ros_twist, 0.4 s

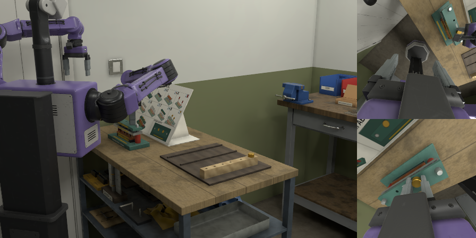R 550 -138 113, 0 0 -100, -91 -41 0, 25. L 460 90 361, 0 0 -100, 0 -100 0, 94. Base. Camera -1212 -800 621, 94 23 -26, 23 -97 -1

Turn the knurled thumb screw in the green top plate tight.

right_twist: {linear: {x: 0.000, y: 0.000, z: 0.000}, angular: {x: 0.00, y: 0.00, z: 0.00}}
right_gripper: {position: 0.040}
left_twist: {linear: {x: 0.000, y: 0.000, z: 0.000}, angular: {x: 0.00, y: 0.00, z: 0.00}}
left_gripper: {position: 0.094}
cmd_vel: {linear: {x: 0.000, y: 0.000}, angular: {z: 0.000}}
